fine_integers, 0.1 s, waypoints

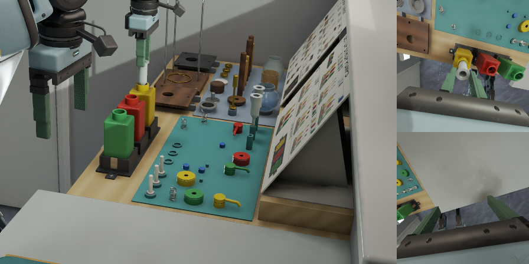R 443 -263 309, 0 0 -100, 0 -100 0, 110. L 342 330 205, 0 0 -100, 10 -99 0, 31. Base. Camera 887 -1062 717, -24 87 -43, 95 30 6
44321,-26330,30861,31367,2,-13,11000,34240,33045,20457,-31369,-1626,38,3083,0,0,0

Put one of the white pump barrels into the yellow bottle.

44351,-26327,30813,31417,-4,7,11000,34308,33118,20157,-31443,-1599,-47,2143,-13,15,-6
